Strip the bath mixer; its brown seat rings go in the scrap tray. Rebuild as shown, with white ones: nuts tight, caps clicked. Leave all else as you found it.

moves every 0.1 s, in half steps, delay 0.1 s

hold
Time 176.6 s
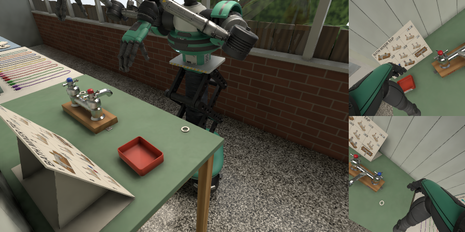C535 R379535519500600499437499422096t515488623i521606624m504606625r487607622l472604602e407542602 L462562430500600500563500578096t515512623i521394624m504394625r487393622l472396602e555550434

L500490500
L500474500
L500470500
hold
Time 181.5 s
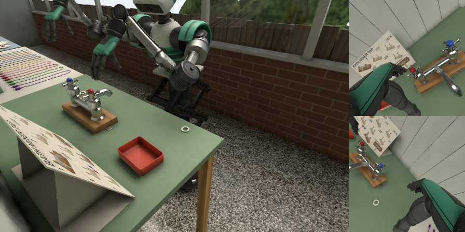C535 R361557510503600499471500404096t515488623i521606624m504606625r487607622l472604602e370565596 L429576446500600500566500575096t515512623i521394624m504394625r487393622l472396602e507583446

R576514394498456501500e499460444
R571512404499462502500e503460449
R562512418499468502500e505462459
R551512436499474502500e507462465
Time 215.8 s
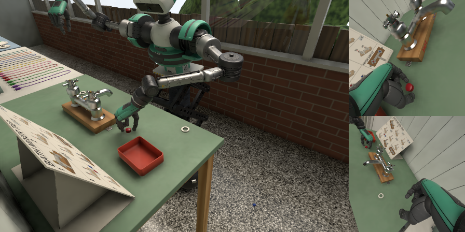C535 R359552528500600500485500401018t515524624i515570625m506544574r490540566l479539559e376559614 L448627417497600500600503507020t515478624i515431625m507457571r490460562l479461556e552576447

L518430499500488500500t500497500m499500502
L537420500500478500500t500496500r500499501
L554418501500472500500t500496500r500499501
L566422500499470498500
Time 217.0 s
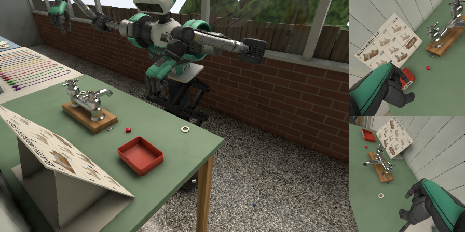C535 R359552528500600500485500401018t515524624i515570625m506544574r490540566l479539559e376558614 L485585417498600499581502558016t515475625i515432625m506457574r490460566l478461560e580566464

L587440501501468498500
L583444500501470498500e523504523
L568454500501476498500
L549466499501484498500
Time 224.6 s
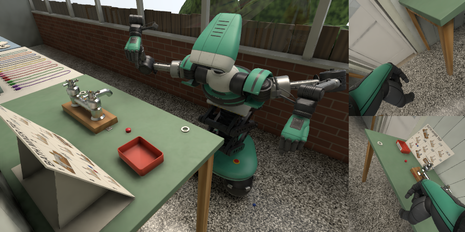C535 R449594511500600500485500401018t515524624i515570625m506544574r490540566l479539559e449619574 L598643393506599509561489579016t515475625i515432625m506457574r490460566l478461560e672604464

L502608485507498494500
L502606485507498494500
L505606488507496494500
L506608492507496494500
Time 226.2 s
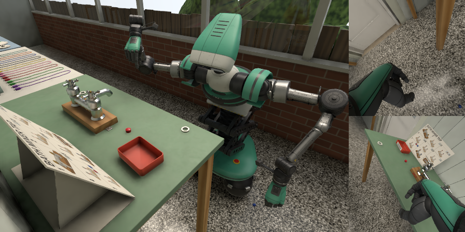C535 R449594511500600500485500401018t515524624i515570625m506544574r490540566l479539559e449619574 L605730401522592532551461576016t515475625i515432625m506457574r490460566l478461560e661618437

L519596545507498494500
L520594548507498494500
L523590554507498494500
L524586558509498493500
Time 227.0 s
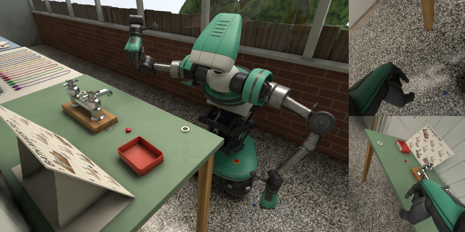C535 R449594511500600500485500401018t515524624i515570625m506544574r490540566l479539559e449619574 L615766424530585543545448573016t515475625i515432625m506457574r490460566l478461560e653638431

L529570573507498494500
L529566575507498494500
L533564580509498493500
L531562581509498493500
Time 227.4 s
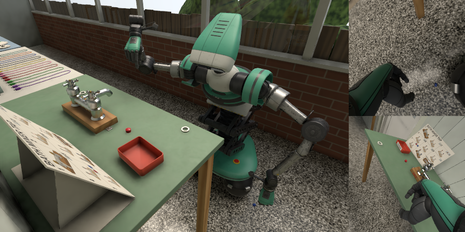C535 R449594511500600500485500401018t515524624i515570625m506544574r490540566l479539559e449619574 L621780440533581549541442570016t515475625i515432625m506457574r490460566l478461560e649648431

L531560583509498493500
L532558585507498494500
L534556584507498494500
L532554585507498494500
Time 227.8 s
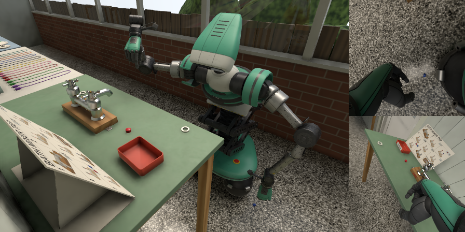C535 R449594511500600500485500401018t515524624i515570625m506544574r490540566l479539559e449619574 L628792458535577554537436567016t515475625i515432625m506457574r490460566l478461560e646659437

L532552586507498494500e484552533
L532550585507498494500
L528542571507498494500
L521530554505498495500
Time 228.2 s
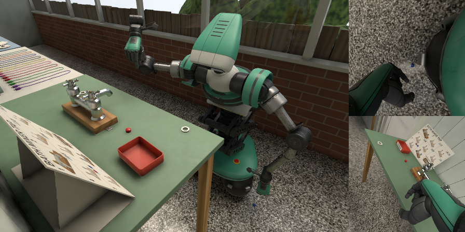C535 R449594511500600500485500401018t515524624i515570625m506544574r490540566l479539559e449619574 L634802475538572558534431564016t515475625i515432625m506457574r490460566l478461560e643670444

L512516528
hold
L500500500
hold
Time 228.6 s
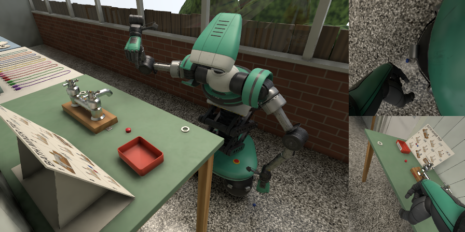C535 R449594511500600500485500401018t515524624i515570625m506544574r490540566l479539559e449619574 L636805478538571559532430564016t515475625i515432625m506457574r490460566l478461560e643672446

Li501498500m500502500
Li501495501m500499503
Li501495501m500499503
Li501495501m500499503
Li502495501m499499503
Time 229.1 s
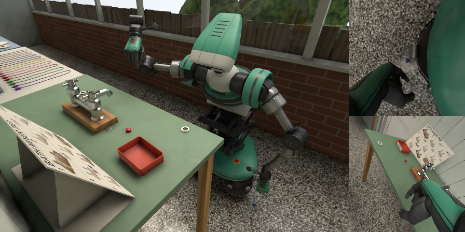C535 R449594511500600500485500401018t515524624i515570625m506544574r490540566l479539559e449619574 L636805478538571559532430564019t515475625i516427626m506457576r490460566l478461560e643672446

Li502495501m499499503
Li502495501
Li502495500m500499503
Li502495500m500499503
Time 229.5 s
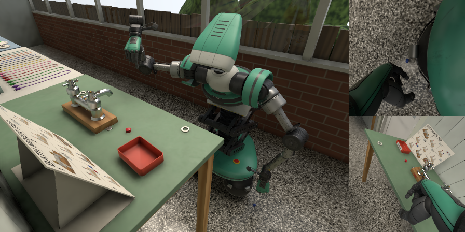C535 R449594511500600500485500401018t515524624i515570625m506544574r490540566l479539559e449619574 L636805478538571559532430564022t515475625i519420628m505456579r490460566l478461560e643672446

Li502495500m500499503
Li501495500m500499503
Li501495500m500499503
Li500495500m500499503
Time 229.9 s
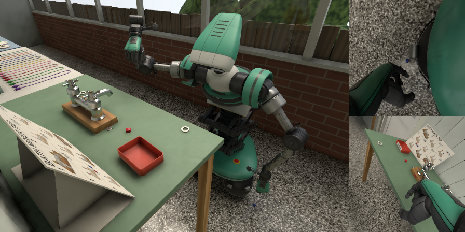C535 R449594511500600500485500401018t515524624i515570625m506544574r490540566l479539559e449619574 L636805478538571559532430564026t515475625i521414627m505455583r490460566l478461560e643672446

Li500495499m500499502
Lt515493500i500488497m500497506r500500501
Lt539475492i502475492m500486525r500500517l500501506
Lt549456477i504459481m500440538r496473548l497492530
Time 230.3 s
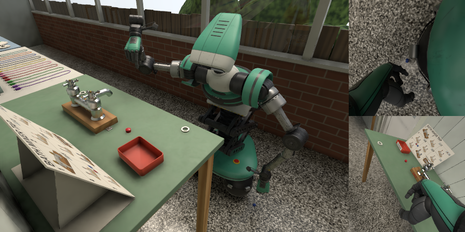C535 R449594511500600500485500401018t515524624i515570625m506544574r490540566l479539559e449619574 L636805478538571559532430564029t524472625i521404626m505452589r490460567l478461560e643672446

Lt535443461i505463478m499407518r493421546l487458544
Lt499441456i503477482m499412489r493402515l481426525
Lt492462468m499450476r496424483l482430498
Lt491485487i501493493r499467480l492459483
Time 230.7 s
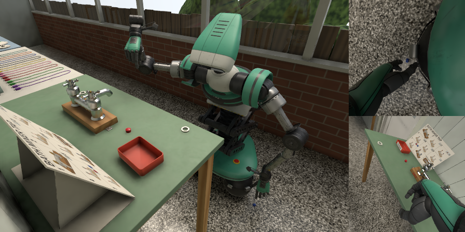C535 R449594511500600500485500401018t515524624i515570625m506544574r490540566l479539559e449619574 L636805478538571559532430564031t566404579i526363603m504355611r483375614l462405604e643672446

Lt494497499i501495495m500496495r500489490l500487490
L501500498500502500500t496499501r500496496l502493493
L510498491500508500500
L522494481500516500500m500501500
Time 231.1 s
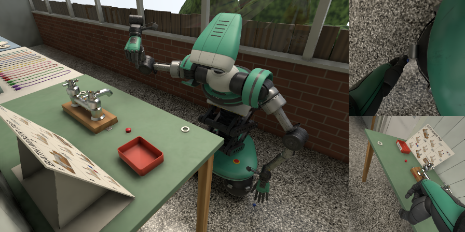C535 R449594511500600500485500401018t515524624i515570625m506544574r490540566l479539559e449619574 L636805478539571559533430563029t557397575i527357597m504349605r482355598l460379587e643672446

L530492473499522498500m500501500
L531492471499524498500m500496495
L523496479501526498500
L515498487502526499500
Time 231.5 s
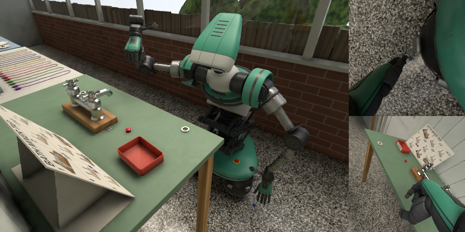C535 R449594511500600500485500401018t515524624i515570625m506544574r490540566l479539559e449619574 L642803473548571552542430558028t556396575i527357597m504351608r482355597l460377585e643670444

L508500492500530500500
L510500491499536498500
L507502490499538498500m500501500
L507502490501540498500
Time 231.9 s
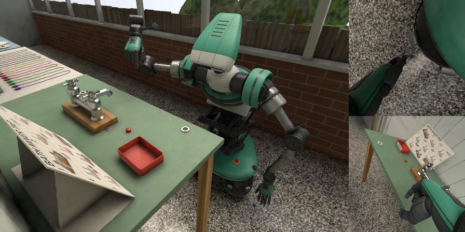C535 R449594511500600500485500401018t515524624i515570625m506544574r490540566l479539559e449619574 L645803470559570540553429546028t556396575i527357597m504349606r482355597l460377585e641670443

L509502489501540498500m500497496e483506490
L506502486499540498500
L506502484499538498500m500494493
L504500486501538498500
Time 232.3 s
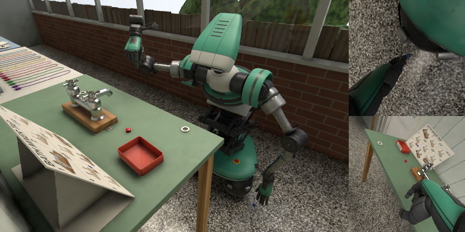C535 R449594511500600500485500401018t515524624i515570625m506544574r490540566l479539559e449619574 L647804467569569522563428530028t556396575i527357597m504351607r482355597l460377585e639671441

L502500485499540498500
L502500485499540498500m500501500
L503502487501538498500
L500502485501538498500m500501500
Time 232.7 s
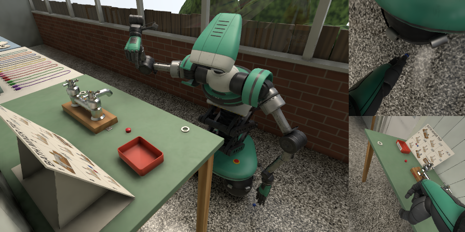C535 R449594511500600500485500401018t515524624i515570625m506544574r490540566l479539559e449619574 L647804463573568502568427511028t556396575i527357597m504351608r482355597l460377585e636672441

L498502484499540498500m500494493
L498502484499540498500e484504494
L498502484499538498500e484504494
L496500485499538498500e486504496
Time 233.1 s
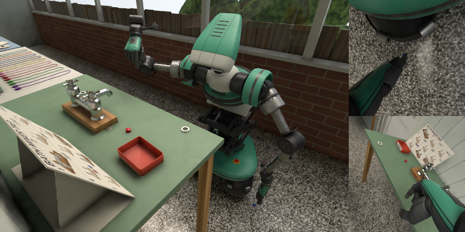C535 R449594511500600500485500401018t515524624i515570625m506544574r490540566l479539559e449619574 L647805459571567481567426492028t556396575i527357597m504349606r482355597l460377585e634673440

L495500489502536499500m500501500e489504497
L491504490502532499500
L488518495499526498500
L484532502499520498500m500495493
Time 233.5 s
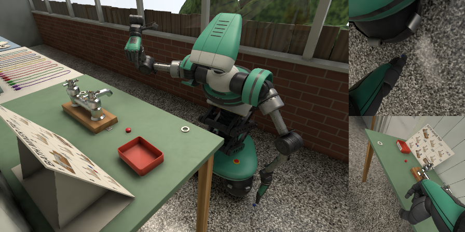C535 R449594511500600500485500401018t515524624i515570625m506544574r490540566l479539559e449619574 L646805456565567465563426476027t556396575i527357597m504352609r482355597l460377585e631675440

L479540508500518500500e481536536
L479540508500516500500e482536540
L481538507500514500500
L481534507500512500500
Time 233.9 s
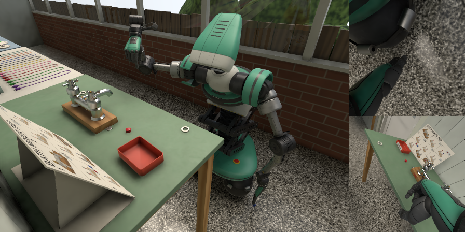C535 R449594511500600500485500401018t515524624i515570625m506544574r490540566l479539559e449619574 L641813457561566457559426468028t556396575i527357597m504350606r482355597l460377585e626682448

L489520505500508500500
L495508504500504500500m500501500
L500500500m500497496
hold
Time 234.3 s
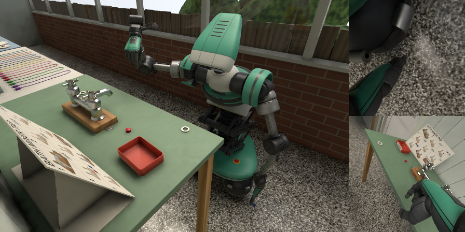C535 R449594511500600500485500401018t515524624i515570625m506544574r490540566l479539559e449619574 L639817458559566454557425465027t556396575i527357597m504352608r482355597l460377585e624684451

Lt499500501m500498498
Lm500501501
hold
Lm500502502
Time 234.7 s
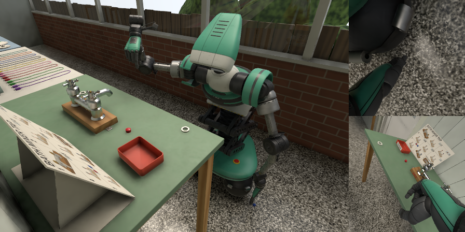C535 R449594511500600500485500401018t515524624i515570625m506544574r490540566l479539559e449619574 L639817458559566454557426465027t555397575i527357597m504352608r482355597l460377585e624684451

Lm500499499
hold
Lm500499499
hold
hold
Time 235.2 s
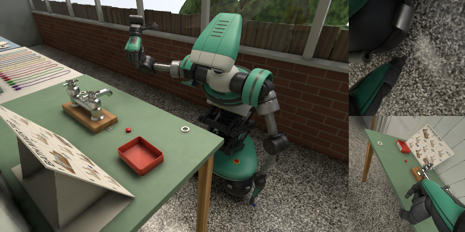C535 R449594511500600500485500401018t515524624i515570625m506544574r490540566l479539559e449619574 L639817458559566454557426465026t555396576i527357597m504353610r482355597l460377585e624684451

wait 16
L502508499t499501503m500501501
L502516499
Lm500501501
Lt499501502m500501501
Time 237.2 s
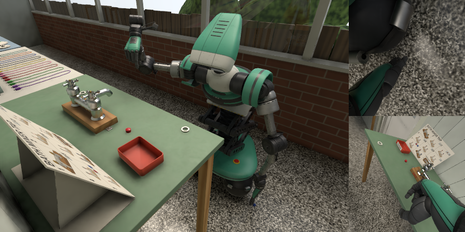C535 R449594511500600500485500401018t515524624i515570625m506544574r490540566l479539559e449619574 L640819457559566454557425465027t554398578i527357597m504354611r482355597l460377585e623686453

L500500500
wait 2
Lt501499498m500495495
Lt500500499m499500500
Lm500501501
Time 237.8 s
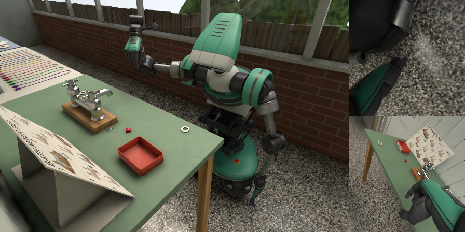C535 R449594511500600500485500401018t515524624i515570625m506544574r490540566l479539559e449619574 L639819457559566454557426465029t555398579i527357597m504353609r482355597l460377585e623686453

hold
Lt501500500
hold
hold
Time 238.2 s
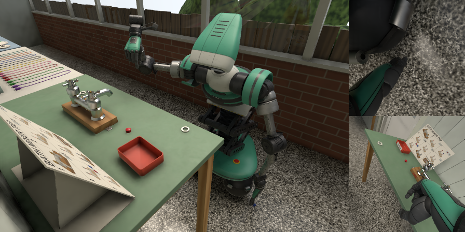C535 R449594511500600500485500401018t515524624i515570625m506544574r490540566l479539559e449619574 L640819457559566454557426465028t555398579i527357597m504355612r482355597l460377585e623686453

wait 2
Lm500499499
Lm500507506
Lm500509507
hold
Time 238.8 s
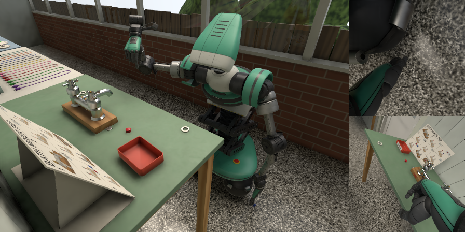C535 R449594511500600500485500401018t515524624i515570625m506544574r490540566l479539559e449619574 L640819457559566454557426465026t555398579i527357597m504359615r482355597l460377585e623686453

Lm500502501
Lm500496497
hold
hold
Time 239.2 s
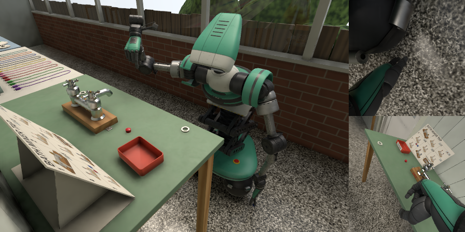C535 R449594511500600500485500401018t515524624i515570625m506544574r490540566l479539559e449619574 L640819457559566454557426465022t555398579i527357597m504366620r482355597l460377585e623686453

Lm500498498
Lt499500501
hold
Lm500496497
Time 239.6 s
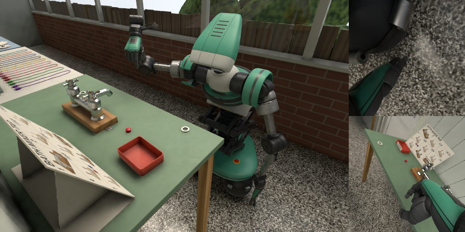C535 R449594511500600500485500401018t515524624i515570625m506544574r490540566l479539559e449619574 L640819457559566454557426465022t554398579i527357597m504367621r482355597l460377585e623686453

hold
Lt499501502
Lt500501501
hold
hold
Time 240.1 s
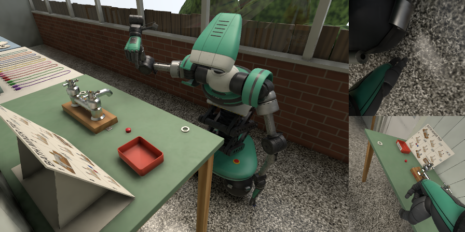C535 R449594511500600500485500401018t515524624i515570625m506544574r490540566l479539559e449619574 L640819457559566454557426465024t553399581i527357597m504365619r482355597l460377585e623686453

Lt501499499
hold
hold
Lt499500501
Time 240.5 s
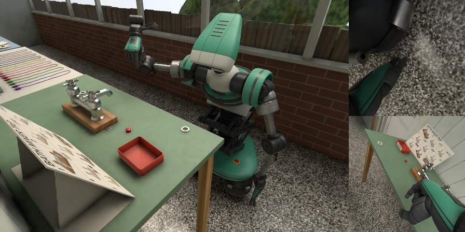C535 R449594511500600500485500401018t515524624i515570625m506544574r490540566l479539559e449619574 L640819457559566454557426465024t554399580i527357597m504364619r482355597l460377585e623686453

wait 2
Lt503502501i499500500
Lt518520511i498503503r500501501
Lt521557529i496508507m500501496r502502502l501499500
Lt496594536i496509507m500507495r504509505l505499499
Lt453611519i496509506m500506491r504509505l507498499
